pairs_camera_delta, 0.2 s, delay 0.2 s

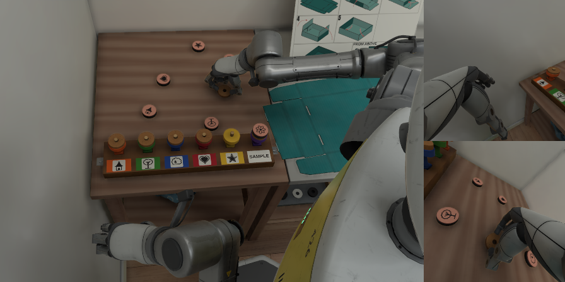R 37 -155 1179, 0 53 85, -94 -29 18, 21, tips 15 24 122, 18 75 123, 7 47 71, -11 45 63. L -163 191 796, -10 18 98, 99 1 10, 104, tips 9 10 133, 25 -112 135, 6 -113 135, -11 -113 131. Base. Camera 1718, 7 -51 -86

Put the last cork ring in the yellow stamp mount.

R: position x=+5 y=+19 z=-48 rotation rx=+1.0 ry=-6.6 rz=-13.3 grip=-15 thumb thumb_x=+0 thumb_y=+7 thumb_z=-1 index index_x=+1 index_y=-5 index_z=-2 middle middle_x=+0 middle_y=+1 middle_z=-4 ring ring_x=+0 ring_y=+1 ring_z=-2 | L: position x=+0 y=+0 z=+0 | base forward=+0 left=+0 turn_left=+0.0
